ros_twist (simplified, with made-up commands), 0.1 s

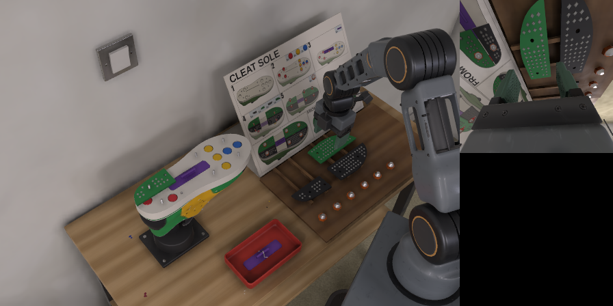R 402 -298 80, 0 0 -100, -94 34 0, 65. Camera 141 633 1118, 34 -54 -77, -85 -52 -1

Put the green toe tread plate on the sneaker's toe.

twist: {linear: {x: 0.003, y: 0.001, z: -0.021}, angular: {x: 0.00, y: 0.00, z: 0.00}}
gripper: {position: 0.067}
